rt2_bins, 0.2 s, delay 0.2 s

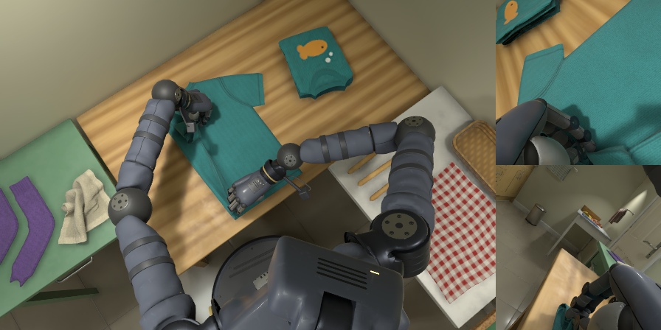R 321 2 825, -7 41 -91, -16 89 42, 0, tips 12 50 120, 22 53 125, 5 58 126, -12 50 122, -27 52 109. L 620 6 828, -4 26 -97, -10 96 26, 0, tips 17 -56 118, 29 -53 125, 4 -54 125, -12 -49 122, -27 -51 110. Base. Camera 145 68 1990, 23 -12 -96, -43 -90 0

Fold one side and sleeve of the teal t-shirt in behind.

0 128 128 128 122 127 128 255 126 115 136 128 136 132 128 133 130 128 131 128 127 131 128 128 123 127 122 129 128 255 126 141 137 128 121 132 128 124 130 128 124 128 127 125 128 128 128 128
